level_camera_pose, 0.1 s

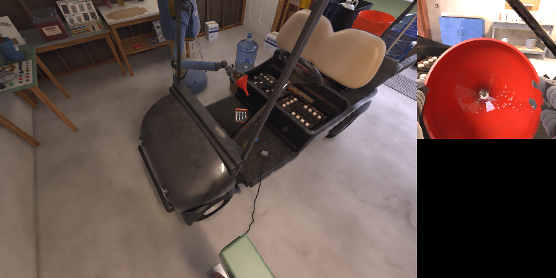R 321 1084 1529, 60 17 -78, -79 0 -61, 144, tips 0 -92 176, 15 75 179, -15 73 180. Base. Camera 1822, 0 81 59, 100 0 0
R580771632560517422421500439144t500500500i500500500m500500500 B500500500

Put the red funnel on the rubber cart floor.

R569779624555516418417500445129t500512504i500489502m500492502
